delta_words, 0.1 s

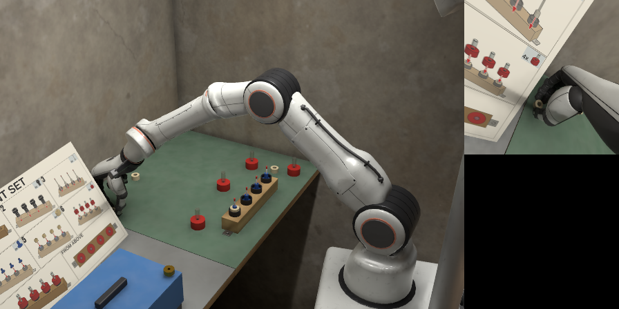R -355 935 1336, 0 100 0, -84 -1 54, 20, tips 21 45 176, 34 86 178, 9 86 178, -14 57 94, -31 56 85. Base. Camera 959, 0 49 87, 100 1 0

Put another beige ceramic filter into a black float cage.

R right 0 close 16t500504499i500499500m500498499r500500496l501501496 B500500500
